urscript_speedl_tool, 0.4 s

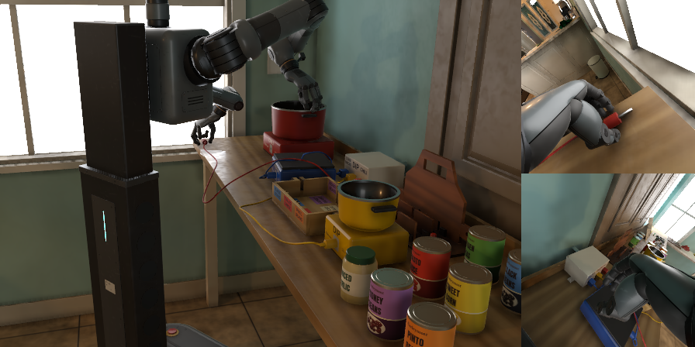R 174 332 1782, 19 98 6, 55 -6 -83, 31, tips 17 23 124, 26 71 124, 6 71 124, -13 40 67. L -235 557 2172, -3 99 12, 96 -1 29, 35, tips 17 -21 123, 26 -72 125, 6 -72 124, -13 -40 67. Base. Camera 574, 0 31 95, 100 -1 0

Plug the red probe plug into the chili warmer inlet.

speedl(in_tool([0.000, 0.000, 0.000, 0.00, 0.00, 0.00]), a=5) # right
rq_move(172) # right
set_thumb([0.000, 0.000, 0.000]) # right
set_index([0.000, 0.000, 0.000]) # right
set_middle([0.000, 0.000, 0.000]) # right
set_ring([0.000, 0.000, 0.000]) # right
speedl(in_tool([0.001, 0.002, 0.001, 0.00, 0.00, 0.00]), a=5) # left
rq_move(195) # left
set_thumb([0.000, -0.014, 0.000]) # left
set_index([-0.001, 0.017, -0.001]) # left
set_middle([0.000, 0.014, 0.001]) # left
set_ring([0.000, 0.000, 0.000]) # left
set_base([0.000, 0.000, 0.000])
